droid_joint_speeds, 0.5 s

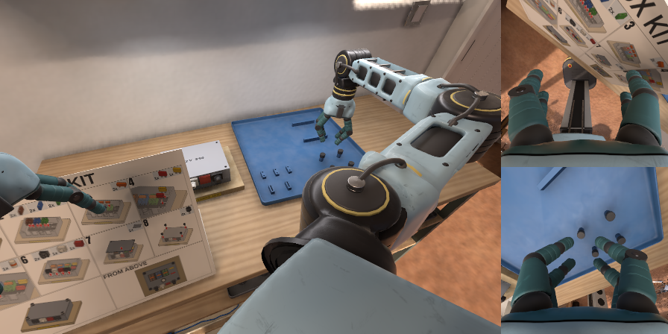R joints 83 120 -88 79 -84 91 -55, 166 -694 109, -3 7 -100, -97 -24 1, 28, tips 18 -22 131, 19 22 131, -19 22 131, -19 -22 131. L joints 114 7 -89 83 -66 96 -12, 408 -53 266, 0 0 -100, 0 -100 0, 112, tips 19 66 131, 19 -66 131, -19 -66 131, -19 66 131. Torso joints 691. Base. Head -59 45. Camera 94 -73 544, 36 -60 -71, -86 -51 0

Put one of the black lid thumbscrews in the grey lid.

[0.09, -0.02, -0.24, -0.21, 0.01, -0.13, -0.46, 0.74, 0.000, 0.000, 0.000, 0.000, 0.000, 0.000, 0.000, 0.000, 0.000, 0.000, 0.000, 0.000, 0.00, 0.00, 0.00, 0.00, 0.00, 0.00, 0.00, 0.00, 0.000, 0.000, 0.000, 0.000, 0.000, 0.000, 0.000, 0.000, 0.000, 0.000, 0.000, 0.000, 0.000, 0.000, 0.000, 0.000, 0.00, 0.00]
